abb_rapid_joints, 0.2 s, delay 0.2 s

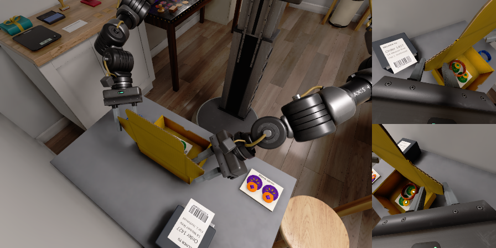R joints 46 20 -44 68 -41 -23 -133, 719 -102 137, 58 53 -62, 68 -73 0, 42. L joints 59 33 -72 72 -30 -8 -115, 719 165 144, 58 -53 -62, -67 -74 0, 42. Torso joints 844. Base. Camera 895 260 640, -47 -34 -82, -57 82 -2
T_ROB_R: MoveAbsJ [46.4,19.9,-43.5,68.5,-41.2,-22.8,-133.4], vmax, fine, tool0;
T_ROB_R: g_MoveTo 42.4;
T_ROB_L: MoveAbsJ [58.6,32.8,-72.1,72.3,-29.8,-8.4,-114.6], vmax, fine, tool0;
T_ROB_L: g_MoveTo 42.3;
Set_torso [843.6];
Set_base [0.0,0.0,0.0];

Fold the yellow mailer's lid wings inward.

T_ROB_R: MoveAbsJ [39.8,18.6,-42.6,79.9,-31.6,-39.3,-128.4], vmax, fine, tool0;
T_ROB_R: g_MoveTo 42.2;
T_ROB_L: MoveAbsJ [54.1,33.5,-70.5,83.7,-24.7,-27.4,-106.4], vmax, fine, tool0;
T_ROB_L: g_MoveTo 42.1;
Set_torso [844.4];
Set_base [-0.2,0.0,0.0];
